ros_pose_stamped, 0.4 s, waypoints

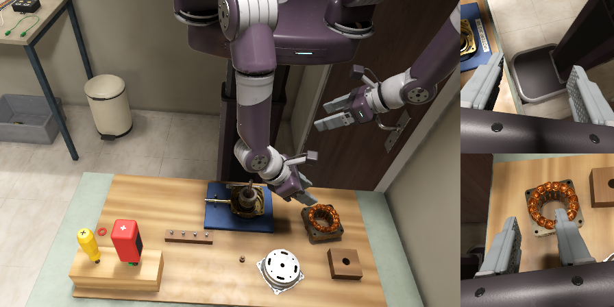R 385 110 150, -10 71 -69, 99 13 0, 40. L 224 150 268, -31 -62 -72, -90 44 0, 72. Base. Camera 867 -122 800, -68 4 -73, -2 100 7
right_pose: {position: {x: 0.3846, y: 0.1098, z: 0.1500}, orientation: {x: -0.608, y: -0.691, z: -0.256, w: 0.295}}
right_gripper: {position: 0.0397}
left_pose: {position: {x: 0.2241, y: 0.1496, z: 0.2677}, orientation: {x: 0.489, y: -0.787, z: 0.197, w: 0.321}}
left_gripper: {position: 0.0717}
base: {forward: 0.0000, left: 0.0000, turn_left: 0.000}

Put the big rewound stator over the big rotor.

right_pose: {position: {x: 0.4000, y: 0.1688, z: 0.0988}, orientation: {x: -0.580, y: -0.715, z: -0.247, w: 0.302}}
right_gripper: {position: 0.0940}
left_pose: {position: {x: 0.2247, y: 0.1505, z: 0.2673}, orientation: {x: 0.489, y: -0.787, z: 0.197, w: 0.321}}
base: {forward: 0.0001, left: 0.0001, turn_left: 0.000}
